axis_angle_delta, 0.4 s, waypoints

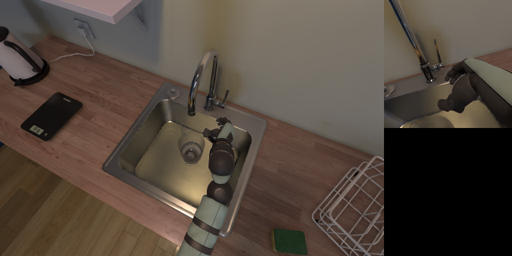R 621 110 968, 36 63 -69, 88 -48 2, 48, tips 15 15 124, 23 78 125, 5 78 125, -14 79 121, -35 79 110. Base. Head 26 61. Camera 258 29 1612, 43 21 -88, 44 -90 0

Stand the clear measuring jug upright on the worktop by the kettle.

position: -3.3 2.4 -4.4; rotation: 0.17 0.56 -0.81 8.9; gripper: 4.8; thumb: 0.0 0.1 0.0; index: 0.0 0.1 0.0; ring: 0.0 0.0 0.0; little: 0.0 -0.1 0.0
